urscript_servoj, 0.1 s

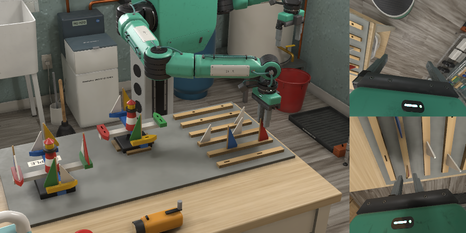R joints 87 23 -87 73 86 -91 -26, 703 -113 944, 0 0 -100, -97 24 0, 28. L joints 106 58 -87 121 -75 100 -116, 471 262 1094, 0 1 -100, 0 100 1, 110. Torso joints 613. Base. Camera 1748 -1349 1833, -68 55 -48, 62 78 1
servoj([1.5123, 0.3932, -1.5205, 1.2710, 1.5096, -1.5809, -0.4509]) # right
rq_move(190) # right
servoj([1.8433, 1.0141, -1.5138, 2.1049, -1.3005, 1.7478, -2.0233]) # left
rq_move(0) # left
set_torso([0.613])
set_base([0.000, 0.000, 0.0000])

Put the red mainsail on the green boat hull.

servoj([1.4990, 0.3912, -1.5235, 1.2670, 1.5005, -1.5697, -0.4527]) # right
set_base([0.000, 0.000, 0.0001])
